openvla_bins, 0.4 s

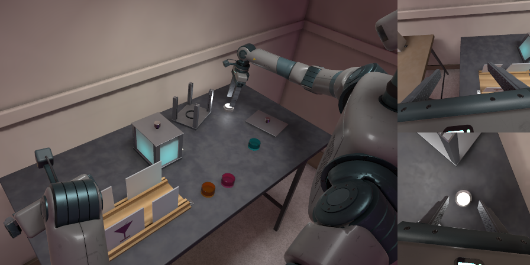R 163 -168 1565, -21 76 61, -7 -64 77, 80. L -332 152 664, -56 17 81, 68 -45 57, 128. Camera 908, 8 -77 -63

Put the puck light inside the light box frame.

127 133 132 128 128 128 160 128 128 128 128 128 128 255
